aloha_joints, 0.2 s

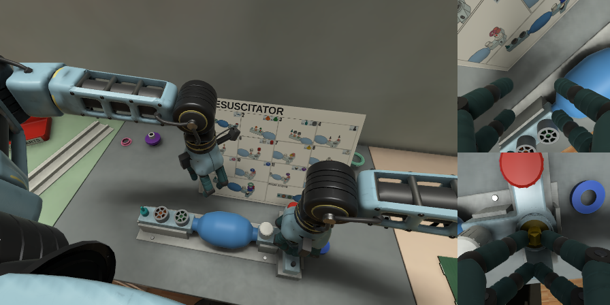R joints 94 25 -106 123 -95 75 1, 321 -30 90, 0 0 -100, 12 -99 0, 8, tips 19 -11 130, 19 13 130, -19 6 130, -19 -6 130. L joints 100 63 -105 131 -91 82 -52, 361 201 131, 0 0 -100, -50 -86 0, 38, tips 18 27 131, 19 -27 131, -19 -27 131, -19 27 131. Torso joints 668. Base. Camera 123 33 584, 58 27 -77, 42 -91 0
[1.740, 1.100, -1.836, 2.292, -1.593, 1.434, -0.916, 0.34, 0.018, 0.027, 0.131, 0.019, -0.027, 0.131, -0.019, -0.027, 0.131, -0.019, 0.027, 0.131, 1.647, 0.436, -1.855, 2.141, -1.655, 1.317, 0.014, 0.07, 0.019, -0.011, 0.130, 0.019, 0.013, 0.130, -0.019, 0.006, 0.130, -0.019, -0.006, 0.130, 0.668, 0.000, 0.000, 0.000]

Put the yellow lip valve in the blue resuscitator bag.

[1.741, 1.100, -1.836, 2.292, -1.592, 1.434, -0.916, 0.34, 0.018, 0.027, 0.131, 0.019, -0.028, 0.131, -0.019, -0.027, 0.132, -0.019, 0.027, 0.131, 1.651, 0.437, -1.850, 2.146, -1.647, 1.322, 0.008, 0.00, 0.019, -0.009, 0.129, 0.019, 0.009, 0.128, -0.019, 0.002, 0.128, -0.019, -0.003, 0.128, 0.668, 0.000, 0.000, 0.000]
